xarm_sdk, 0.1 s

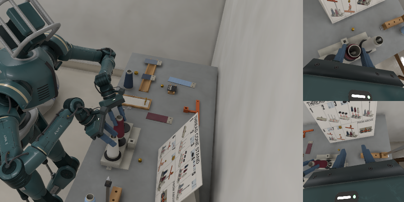R 474 -213 295, 71 12 -70, 17 -99 0, 48. L 440 52 156, 50 -36 -79, -58 -81 0, 43. Base. Camera 704 -1236 1283, -8 79 -60, 98 17 9
right.set_servo_cartesian([474.2, -212.9, 295.2, -179.9, -45.6, 9.5])
right.set_gripper_position(369)
left.set_servo_cartesian([440.2, 51.8, 155.6, 179.9, -38.0, -35.5])
left.set_gripper_position(330)
base.move(0.0, 0.0, 0.0)

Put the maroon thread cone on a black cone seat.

left.set_servo_cartesian([438.8, 52.4, 153.6, 179.9, -38.0, -35.5])
left.set_gripper_position(255)
base.move(0.1, 0.2, 0.0)
